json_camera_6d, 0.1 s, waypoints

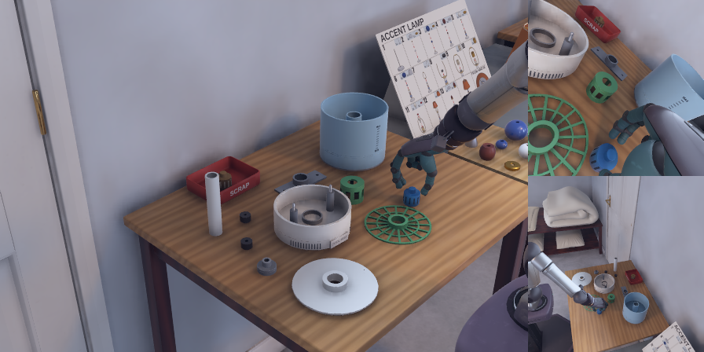R 324 21 1542, 2 86 52, -78 -31 55, 41, tips 15 20 124, 23 75 126, 6 76 125, -10 40 66, -21 39 59. Base. Camera 867, -2 -86 -52
{"arm": {"position": [0.324, 0.021, 1.542], "rotation": [-0.627, 0.415, -0.659, -0.779, -0.309, 0.545], "gripper": 0.041, "thumb": [0.015, 0.020, 0.124], "index": [0.023, 0.075, 0.126], "middle": [0.006, 0.076, 0.125], "ring": [-0.010, 0.040, 0.066], "little": [-0.021, 0.039, 0.059]}, "base": [0.000, 0.000, 0.000]}

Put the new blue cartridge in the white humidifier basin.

{"arm": {"position": [0.325, 0.035, 1.552], "rotation": [-0.627, 0.415, -0.659, -0.779, -0.310, 0.546], "gripper": 0.031, "thumb": [0.015, 0.024, 0.124], "index": [0.024, 0.068, 0.126], "middle": [0.006, 0.069, 0.125], "ring": [-0.010, 0.040, 0.067], "little": [-0.021, 0.039, 0.059]}, "base": [0.000, 0.001, 0.001]}
